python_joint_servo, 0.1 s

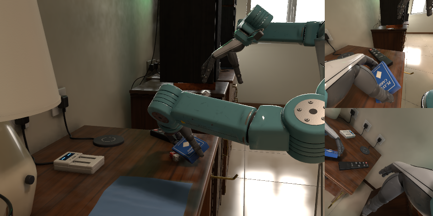R joints 106 26 -81 127 -120 103 -85, 470 -55 189, 0 0 -100, 100 0 0, 96, tips 15 -12 123, 21 106 124, 4 106 125. L joints 57 43 -40 80 100 -75 -19, 535 201 39, -42 -39 -82, -69 73 0, 87, tips 15 4 124, 21 -97 125, 4 -98 125. Torso joints 179. Camera 399 985 336, 25 -94 -23, -97 -26 -1
right.servo_j([1.843, 0.447, -1.408, 2.215, -2.102, 1.797, -1.482])
right.gripper.move(0.096)
right.move_thumb(0.015, -0.012, 0.123)
right.move_index(0.021, 0.106, 0.124)
right.move_middle(0.004, 0.106, 0.125)
left.servo_j([0.997, 0.751, -0.690, 1.390, 1.746, -1.310, -0.327])
left.gripper.move(0.087)
left.move_thumb(0.015, 0.004, 0.124)
left.move_index(0.021, -0.097, 0.125)
left.move_middle(0.004, -0.098, 0.125)
torso.move(0.179)

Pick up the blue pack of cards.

left.servo_j([1.028, 0.737, -0.680, 1.294, 1.750, -1.329, -0.366])
left.gripper.move(0.072)
left.move_thumb(0.016, -0.019, 0.126)
left.move_index(0.021, -0.081, 0.127)
left.move_middle(0.004, -0.090, 0.125)
